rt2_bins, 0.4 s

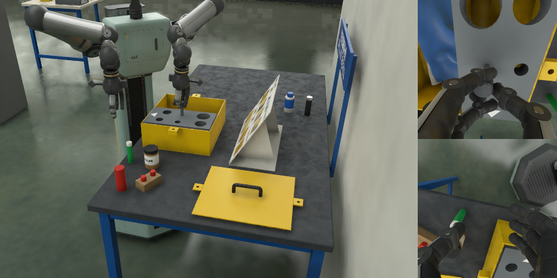R 460 -268 202, -1 0 -100, -90 43 1, 60, tips 0 -40 145, 23 38 147, 0 38 147, -23 37 147. L 504 9 192, -12 -1 -99, 72 -69 -8, 18, tips 0 13 144, 23 3 146, 0 -22 147, -23 9 140. Base. Camera 1945 -672 912, -75 43 -49, 49 87 1

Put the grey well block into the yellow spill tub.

0 128 128 128 128 128 128 133 128 128 128 128 128 128 128 128 128 128 128 128 129 127 115 128 128 128 249 128 128 128 128 128 128 128 128 128 128 128 128 128 128 128
